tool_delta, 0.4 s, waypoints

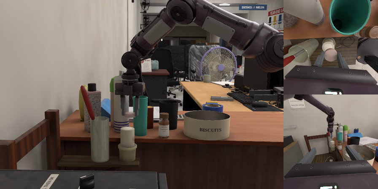R 411 169 1069, -98 4 20, 20 1 98, 100. L -45 258 1166, 0 100 0, 98 0 -20, 42. Camera 376, 0 16 99, 100 -1 0

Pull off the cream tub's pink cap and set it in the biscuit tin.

R500500499 L532582464500500511490
